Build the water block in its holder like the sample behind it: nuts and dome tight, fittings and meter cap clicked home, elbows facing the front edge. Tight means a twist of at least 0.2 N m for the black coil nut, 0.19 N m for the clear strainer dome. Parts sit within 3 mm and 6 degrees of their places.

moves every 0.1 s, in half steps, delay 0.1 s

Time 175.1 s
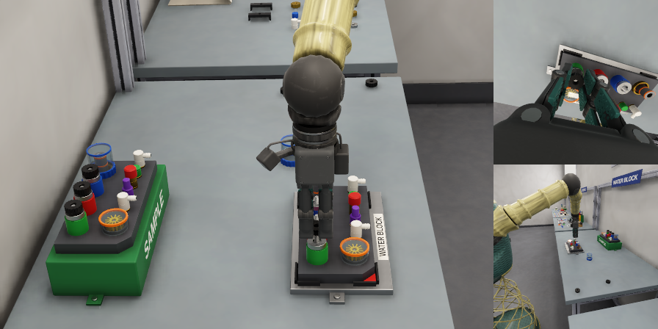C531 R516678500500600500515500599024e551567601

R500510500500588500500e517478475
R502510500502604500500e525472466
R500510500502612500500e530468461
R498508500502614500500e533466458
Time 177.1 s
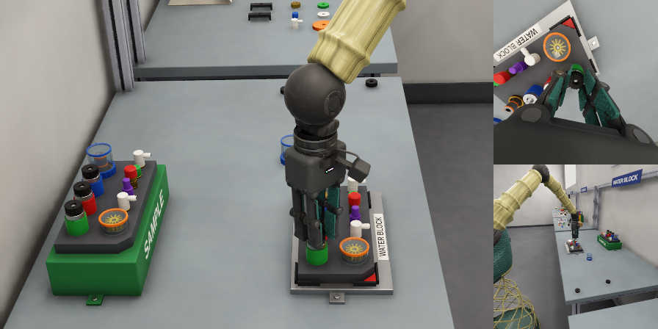C531 R516680499500600499415500447024e590547555

R497504505502588500500e498500502
R497504505502588500500e495502503
R497502505500588500500e501502496
R497502505500588500500e501504494
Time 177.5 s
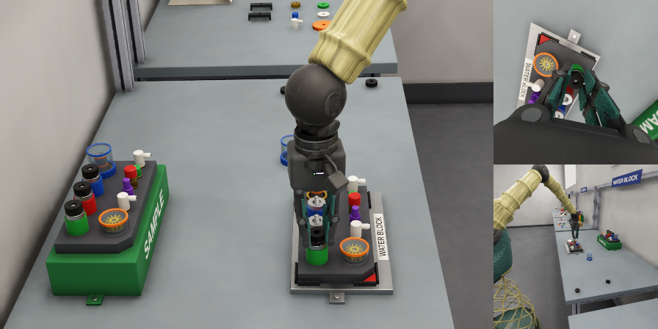C531 R516681499499600500401499511024e591547555

R497502505502588500500e496504499
R497502505502566500500
R497502505500530500500
hold
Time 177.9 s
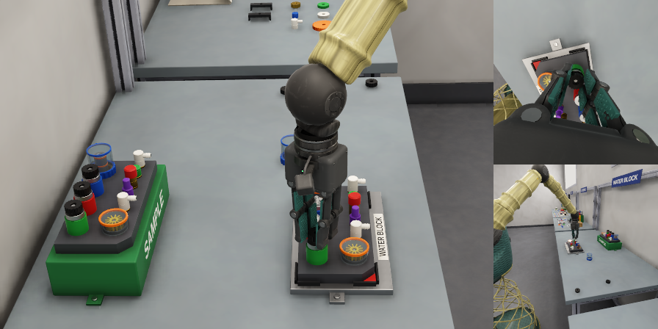C531 R516681499499600500421500561024e591547554

hold
R497502505502452500510e474500527
R497500505502406500506
R497500505500388498500
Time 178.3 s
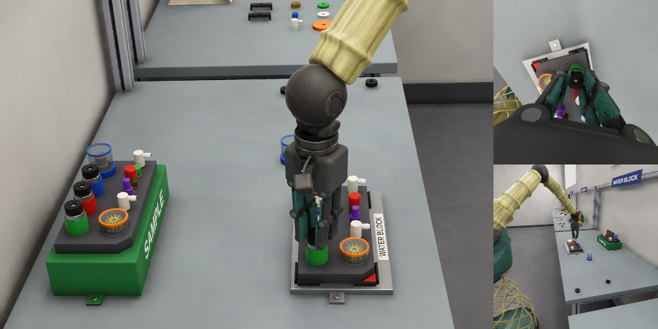C531 R516681500499600500409499542030e587547559

R500500502500388498500
R500500500500388500500e447508561
R500500500500386500500
R500500500500388500500
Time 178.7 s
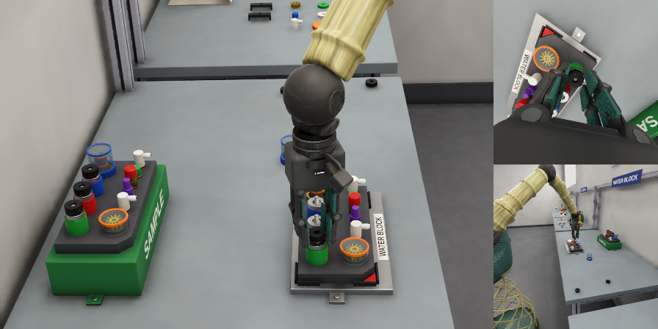C531 R515681500499600500408500460030e576548572

R502500498500390500500e452520558
R502498498500390500500
R500500500500390500500
R500500500498390500500
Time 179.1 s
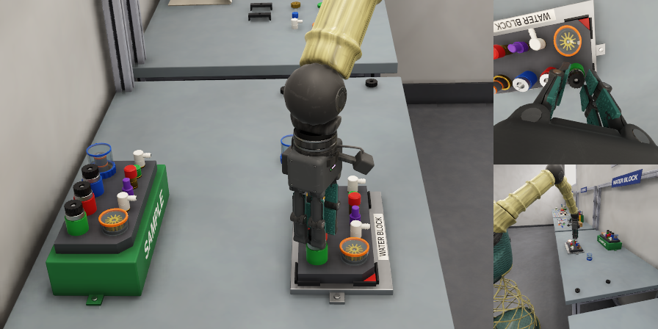C531 R516681500499600501469500405030e566553583

R502500498500390498500e455534552
R502500500500390500500
R500500500500390500500
R500500500500390500500e465538542
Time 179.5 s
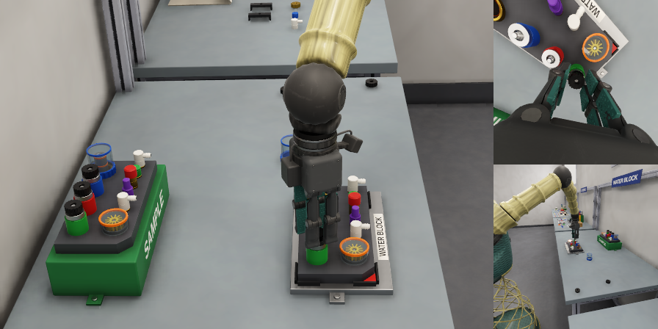C531 R515681500500600500550500413030e558560593

R502500498500390500500
R500500500500390500500e468540537
R500500500500390500500
R500500498500390500500
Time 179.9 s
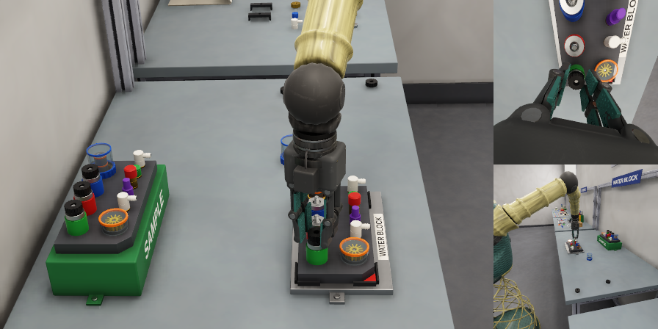C531 R515681500500600501599500489030e551568601

R500500498500390500500e478538528
R500500500500392500500
R500500500498394500500e481536525
R500500500498394500500
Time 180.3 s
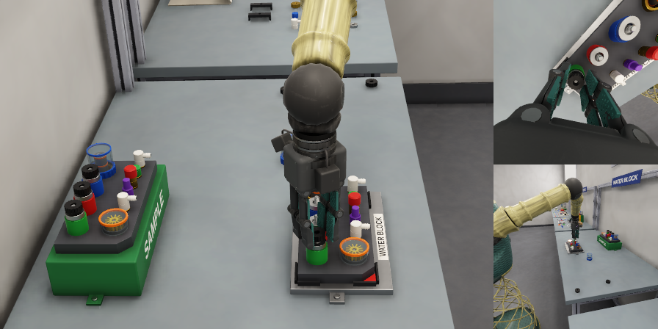C531 R515681500500600501582500557030e546576606

R502500500500394502500e484534519
R502500498500394502500
R500500500500394500500e487530516
R500500500500396500500
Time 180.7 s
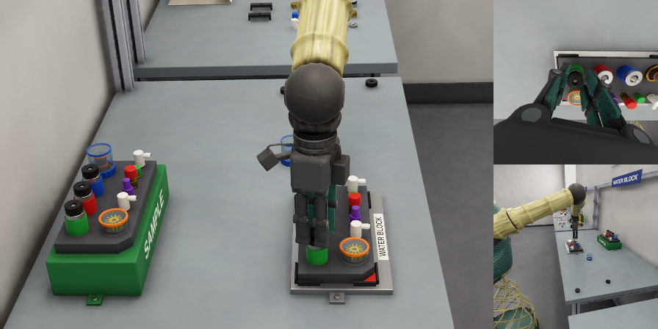C531 R515681500500600500515500599030e543583610

R500500500500396500489e489528512
R502500498500450500500e503494496
R500500500500536500500
R500500502500590500500
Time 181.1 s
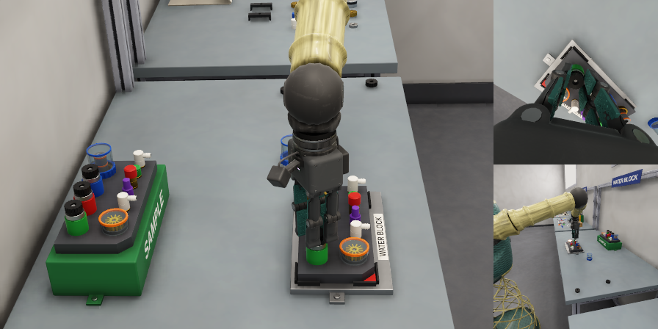C531 R516681500500600500467500595024e544582610

R500500502502606500500
R500500502502608500494
R500500502500608500500e518464479
R500500502502610500500
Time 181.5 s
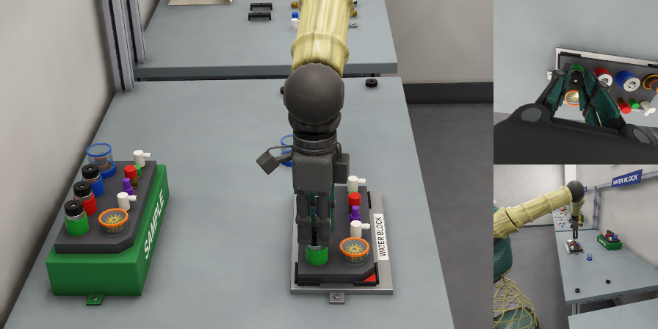C531 R516681500500600500551500586023e547574606

R500500502502612500500e522464474
R500500502502612500500
R500500502500612498500
R500500502500612498500e527462467
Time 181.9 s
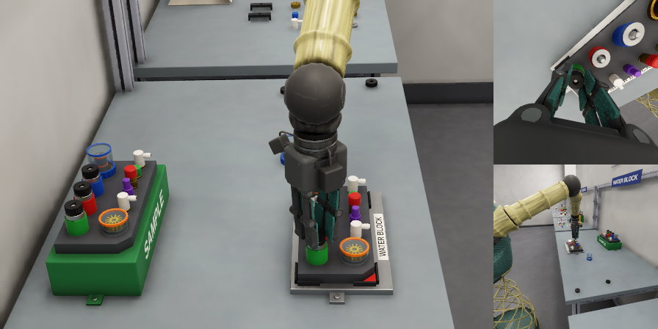C531 R516681500500600500595501530023e552566600

R498500502502612498500
R498500502502612498500e533464460
R498500502502612498500
R498500502502612500500e537466456
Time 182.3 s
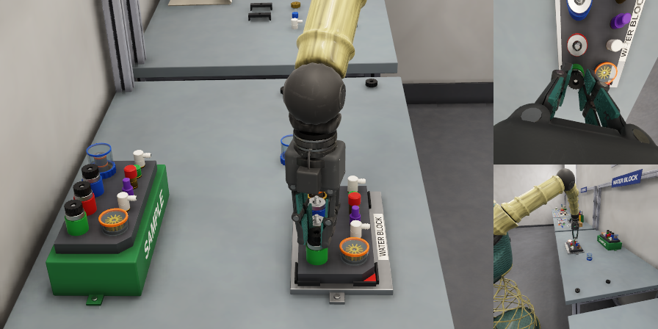C531 R516681500500600500586500449023e559558591

R498500502502612500500
R498500502502612500500
R497502504502614500500e543472447
R497502504502610500500
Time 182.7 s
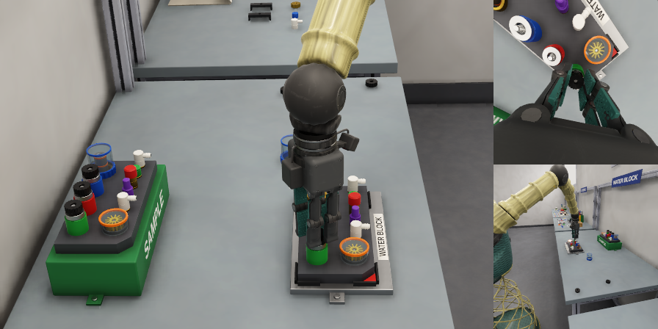C531 R516681500500600500520500402023e568552581

R497502504502602500500
R497502504502596500500e533486460
R497502504502600500500
R497502505502608500500e543490449
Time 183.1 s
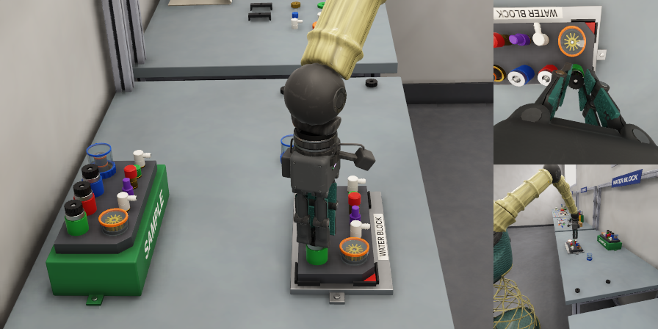C531 R516681499500600499447499415023e576548572

R497502505502612500500
R497502505502612500500
R497502505504612501500
R497502505504612499500e549504438
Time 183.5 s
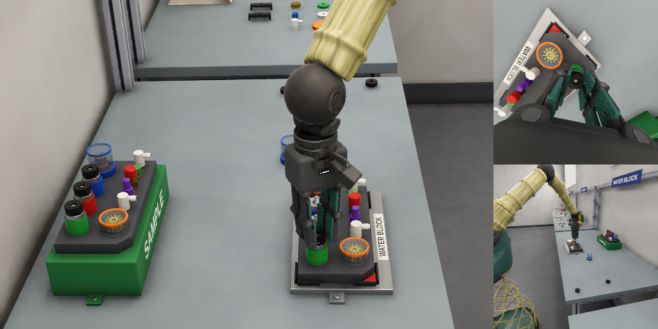C531 R516681499500600499402499482023e587547560

R497502505502606500500e530504461
R497502505502598500500e511502484
R497502505502574500500e503502495
R497502505502536500500
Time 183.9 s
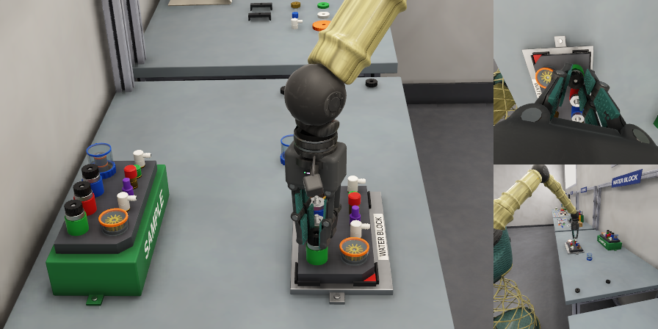C531 R516681499500600500418500558023e590547555

hold
hold
R500500500500500500500
hold
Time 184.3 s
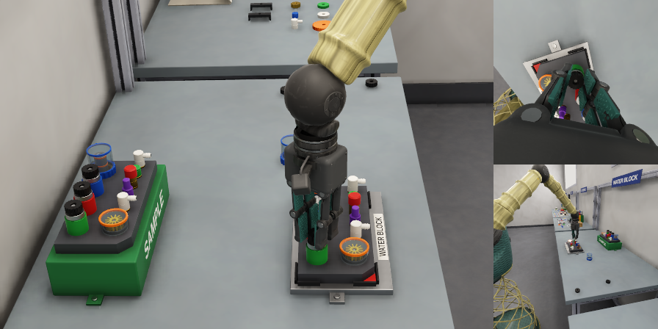C531 R516681499500600499421500561023e590547555

hold
hold
R497500504502454500510
R497502505502406500507
R497502505500390500500e447500561
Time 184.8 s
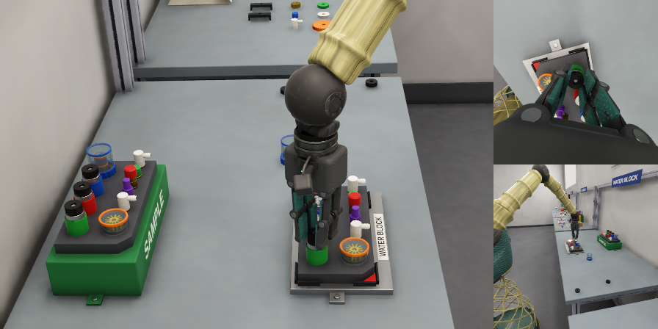C531 R516681499499600500409499541029e587547559

R500500502500390500500
R500498500500390500500
R502498498500390500500e449514559
R500500498500390500500
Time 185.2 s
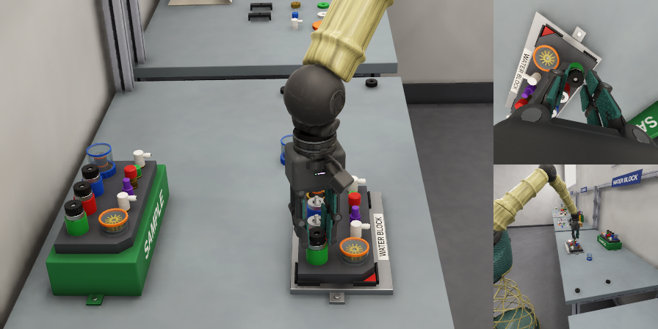C531 R516681500499600500409499460031e576548572

R500500500500390498500
R500498498500390498500e452524556
R502500498498390500500
R500500500498390500500
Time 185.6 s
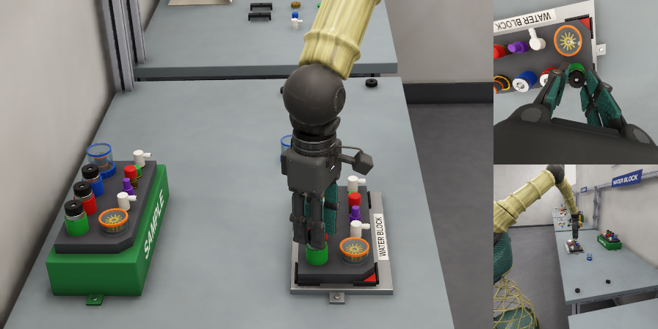C531 R516681500500600501469500405031e566553584

R502500500500390500500e458532549
R500500498500390500500
R500500500500390500500
R500500500500390500500e466538540
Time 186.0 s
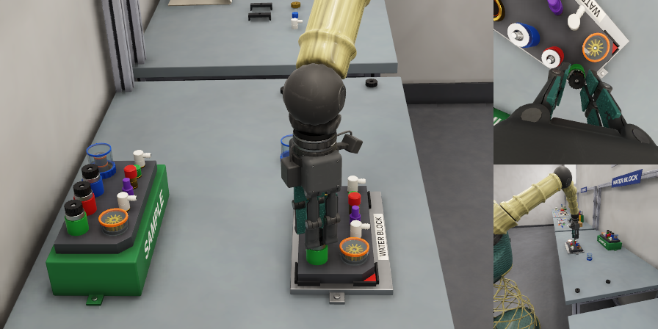C531 R515681500500600500550500413031e557560593

R502500498500390500500
R500500498500390500500e471540535
R500500500500388500500
R500500500500388500500e475538532
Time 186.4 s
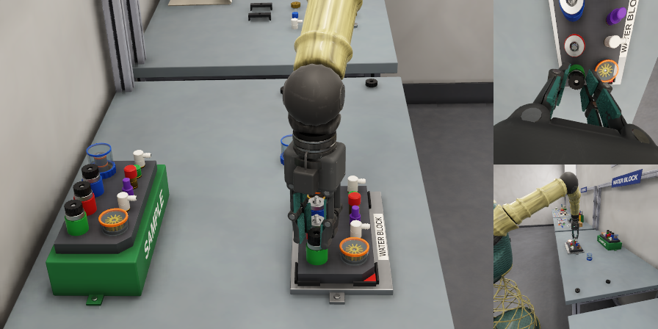C531 R515681500500600501598500479031e551569601

R502500498498390500500
R502500500500392500500e479538524
R500500500500394502500
R500500500500396500500
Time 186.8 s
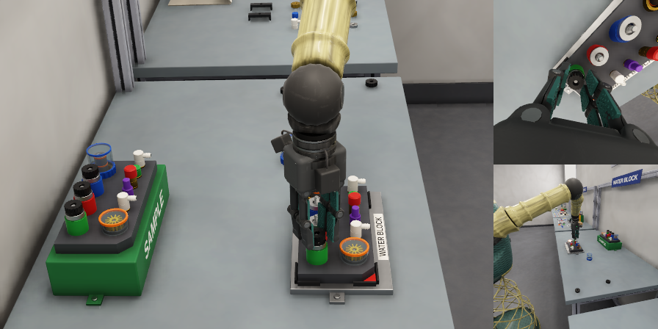C531 R516681500500600501581500558031e546576607

R502498498500396500500e484534517
R500500498500394500500
R500502500500394500500e486532518
R502500500500396500500
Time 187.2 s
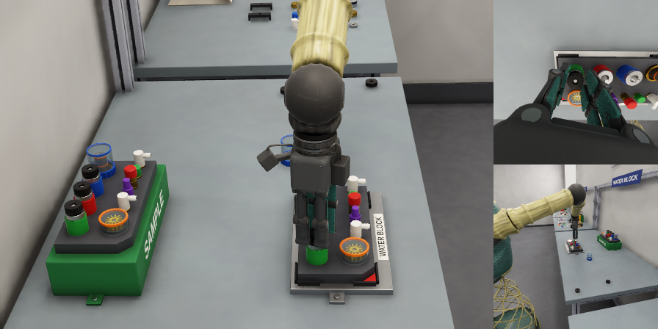C531 R515681500500600501515500599031e543583610

R500500500500396500488e489530514
R500500500500450500500e503494496
R500500500500536500500e516458481
R500500502500590500500
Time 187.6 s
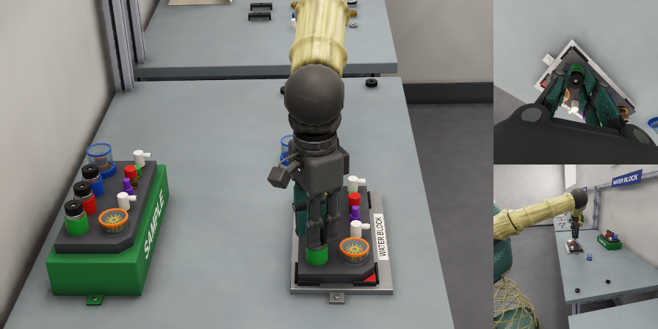C531 R516681500500600500467500595024e544582609

R500500502500606500500
R500500502500608500494e518462479
R500500502502608500500e518468481
R500500502502610500500
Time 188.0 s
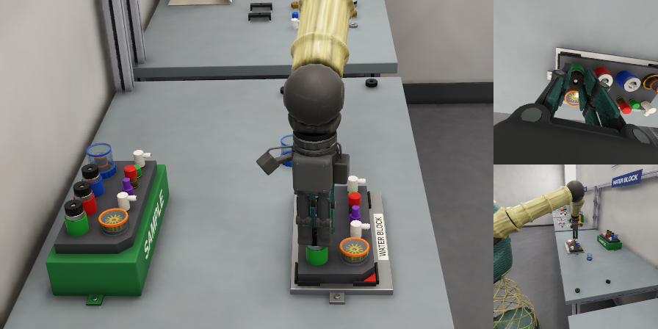C531 R516681500500600500542500591024e547575605

R500500502500612500500
R500500502502612500500e522464472
R500500502502612498500
R498500502500612498500
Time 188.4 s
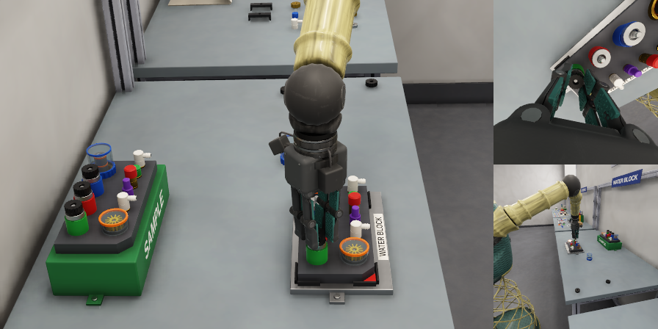C531 R516681500500600500598500520024e552567600

R498500502502612498500e530462461
R498500502502612500500
R498502502502612500500e534464460
R498502502502612500500
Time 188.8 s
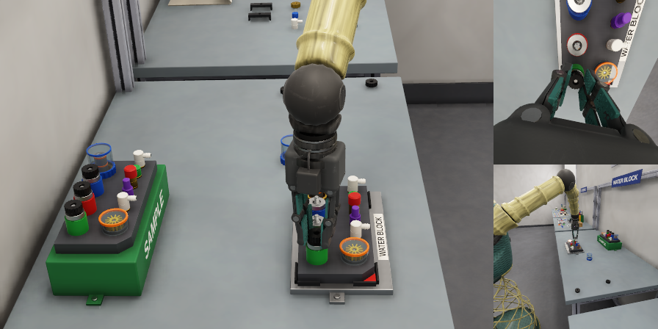C531 R516681500500600500586500449024e559559592

R498502502502612500500
R498502502502612498500e540470451
R497502504500612500500
R497502504502608500500
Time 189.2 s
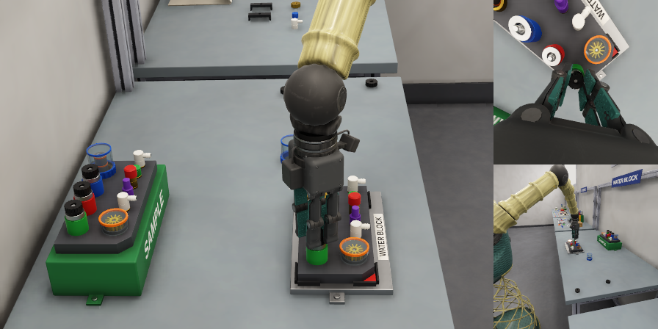C531 R516681500500600500520500402024e568552581

R497502504502602500500e540482451
R497502504502598500500e534486462
R497502504502600500500e535488458
R497502504502606500500
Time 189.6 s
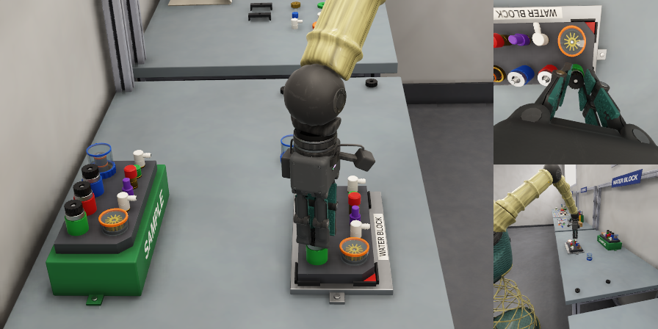C531 R516681499500600499446499416024e575548572

R497502504502610500500
R497502504502612500500e549496440
R497502505502612500500
R497502505502612500500
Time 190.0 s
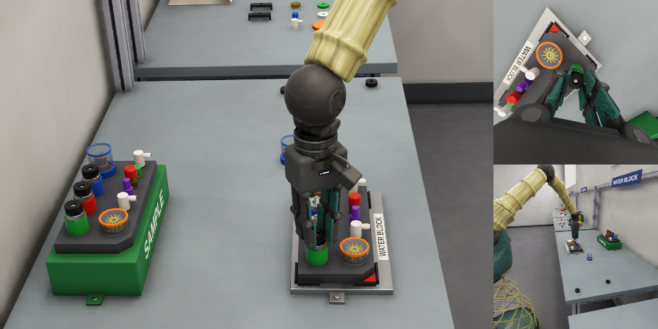C531 R516681499500600499402499482024e586547561

R497502505502606498500e538506452
R497502505502598498500e517506477
R495502505502572500500e507504487
R495502505502534500500
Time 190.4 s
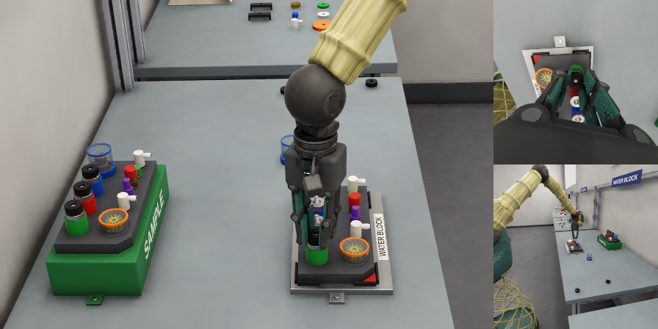C531 R516681499500600499416500554024e591547554

hold
hold
R500500500500500500500
hold
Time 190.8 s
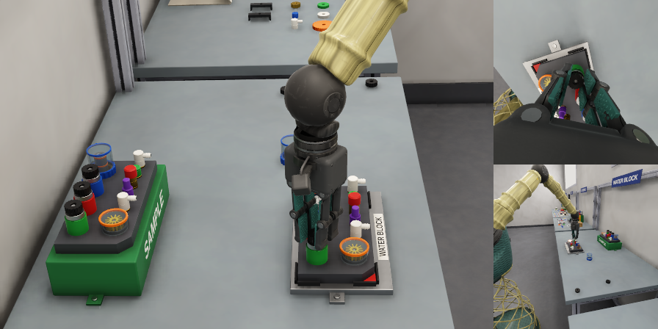C531 R516681499500600499421500561024e591547554

hold
hold
R500500500
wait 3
R500500500500492500510
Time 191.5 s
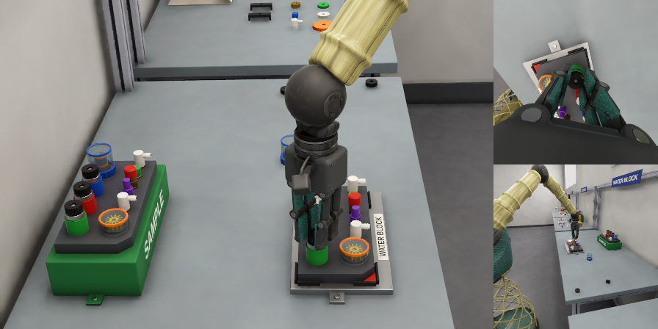C531 R516681499500600499421500561024e591547554

R500500502502454500506
R497502504502412500500
R497502504500394500500e448500559
R500500502500390498500
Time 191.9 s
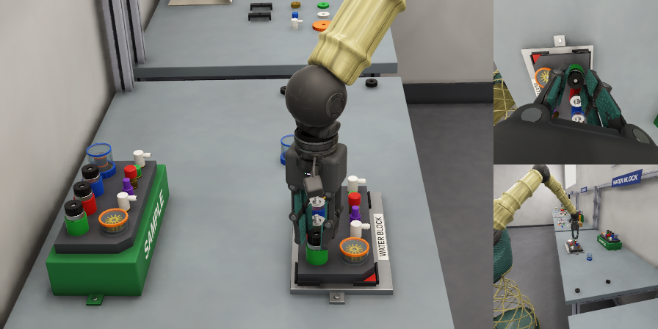C531 R516681500499600500402499521030e585547561

R500498500500390500500
R500498498500390500500e449510559
R502500498500390500500
R500502500500392498500
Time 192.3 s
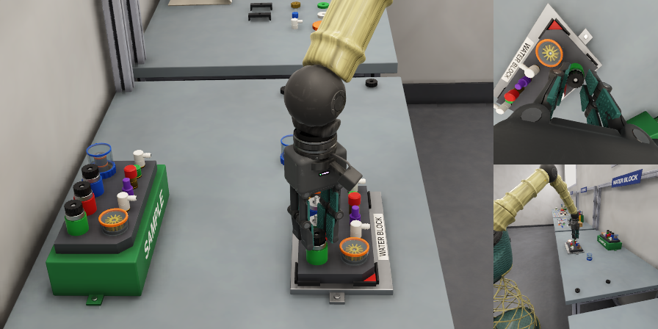C531 R516681500499600501419500441030e574549574

R500500500500392498500
R500498498498390500500e452526558
R502498500498390500500
R500500502500390500500e457532551
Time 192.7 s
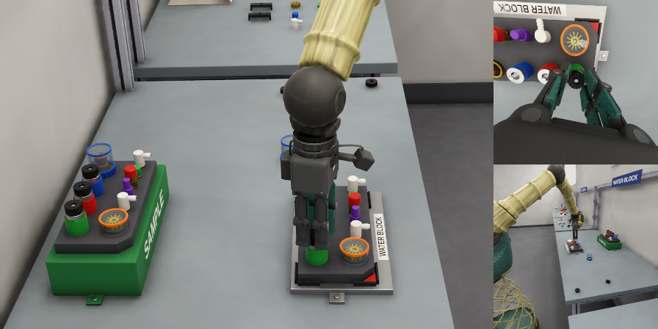C531 R516681500500600500489500401030e564554585

R500500498500390500500
R502500498500392500500
R502500500500392500500e465536542
R502500500500390500500
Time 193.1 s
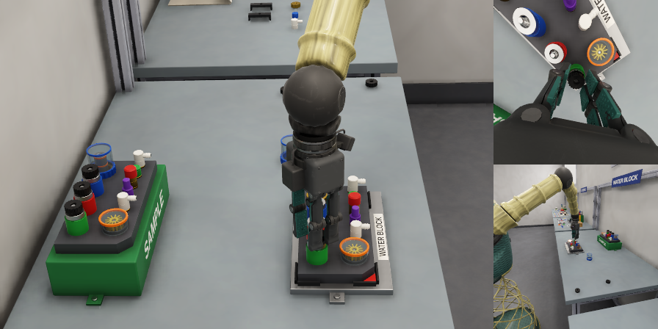C531 R516681500500600500565501424030e556561594

R498500500500390500500e468540538
R500500498500390500500
R502500498500390500500
R502500500500390500500e476538530
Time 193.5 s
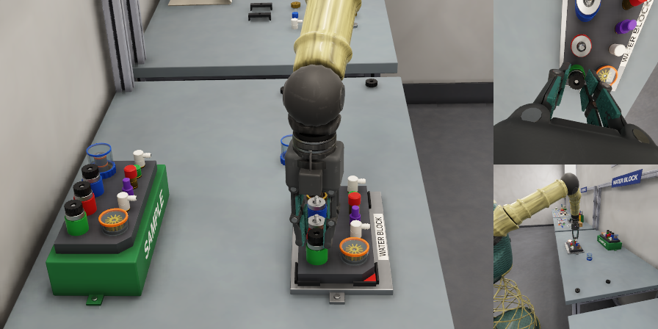C531 R516681500500600501600500498030e550569601

R500500500498390500500
R498502500498392500500e478538526
R500500500500394500500
R502500498500394502500e484534517
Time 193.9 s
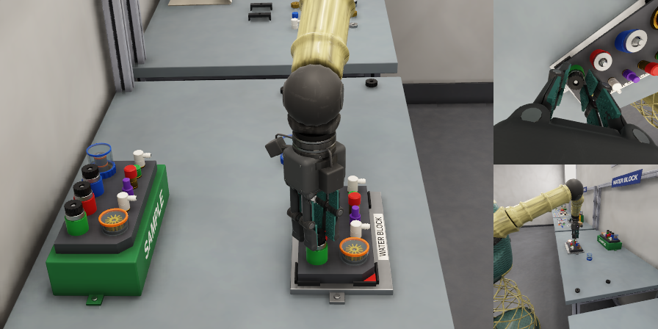C531 R515681500500600500569500572030e546577607

R502500498500394502500
R500500500500396500500e487532516
R500498500500396500500
R500500500500398500489e489528512
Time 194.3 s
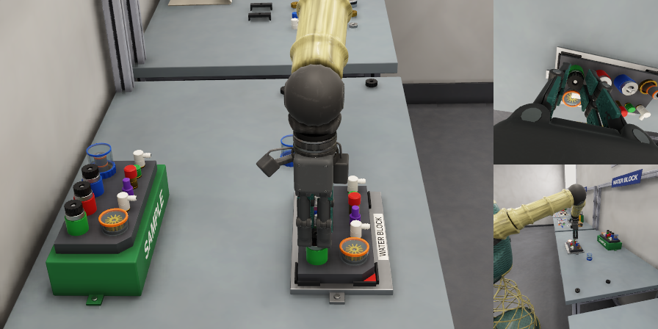C531 R516681500500600500497500600030e543584610

R502500498500458500500e505488493
R502502500500544500500
R500498500500594500500
R500498500500606500500
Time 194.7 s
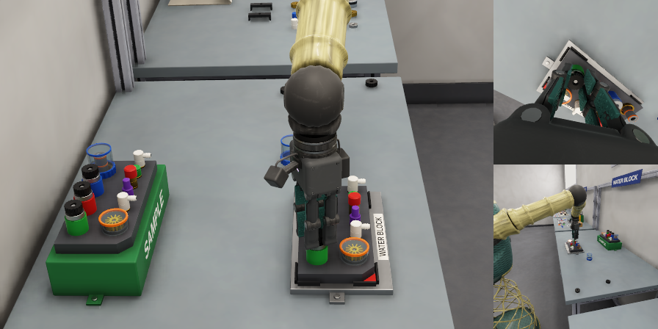C531 R516682500500600500490500599024e545579608

R500498500500606500494e518462479
R500498500502606500500
R500498500502608500500e519466475
R500498500502610500500
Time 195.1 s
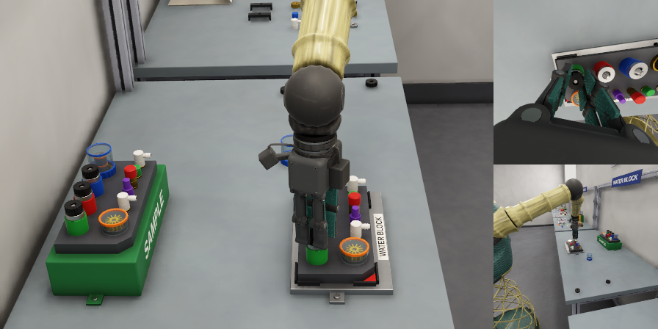C531 R516682500500600500565500576023e549572603

R500498500500610498500
R500498500500610498500e527462469
R500498500502610498500
R500498502502610498500e530466463
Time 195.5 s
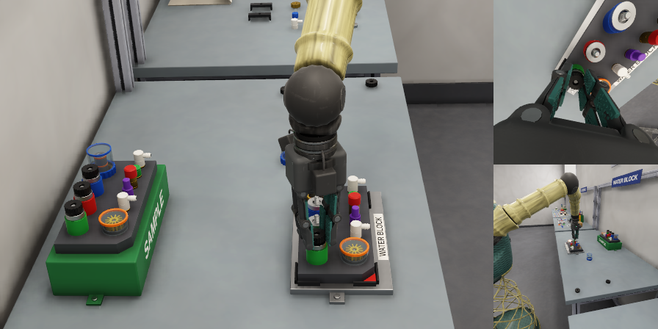C531 R516682500500600499600500504023e555563596

R500498500502610498500
R498498502502612498500e535466458
R498500502502612500500
R498500502502610500500e540468455
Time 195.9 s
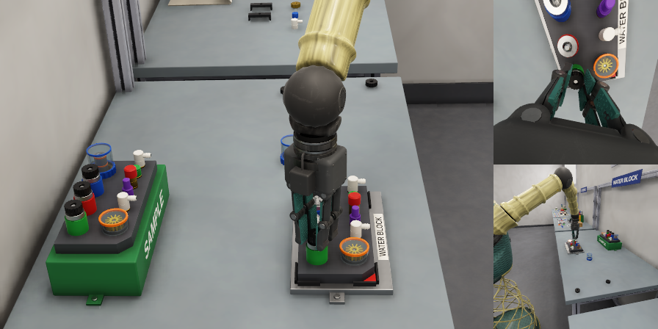C531 R516682500500600500569500428023e562556587

R498500502502610500500
R498500502502610500500
R498500502502608500500e543478449
R498500502502600500500e534484460
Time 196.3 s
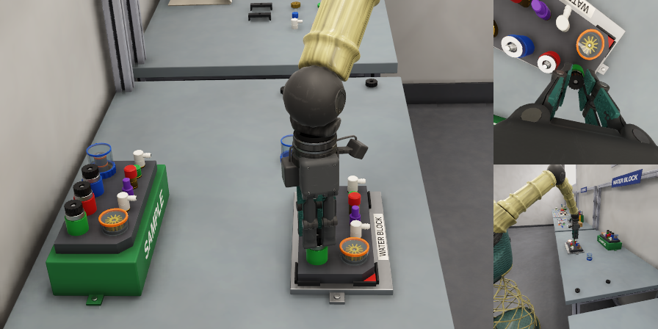C531 R516682500500600499494499400023e571550577

R497500504502596500500e532488462
R497500504502600500500
R497500504502606500500
R497500504504610501500e549492440
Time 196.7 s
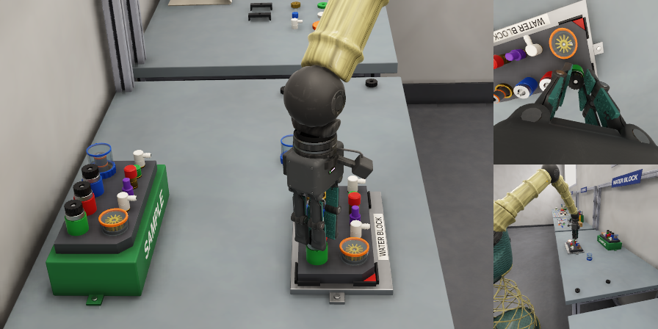C531 R516682499500600499427499432023e579547568

R497500504504610501500
R497500504502610500500
R497500505502610500500e548504444
R497500504502604500500e524504470
